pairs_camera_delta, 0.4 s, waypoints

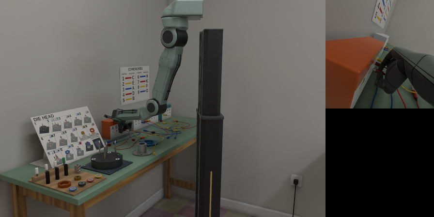R -289 165 2177, -12 80 59, 45 -48 75, 0, tips 21 42 128, 25 67 131, 8 54 77, -14 52 68. Base. Camera 586, 0 -98 -18

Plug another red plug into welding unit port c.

position x=-18 y=-2 z=+9 rotation rx=+0.0 ry=-0.1 rz=+0.1 thumb thumb_x=+5 thumb_y=+25 thumb_z=-15 index index_x=+6 index_y=-25 index_z=-18 middle middle_x=+0 middle_y=+0 middle_z=+0 ring ring_x=+0 ring_y=+0 ring_z=+0 | base forward=+0 left=+0 turn_left=+0.0
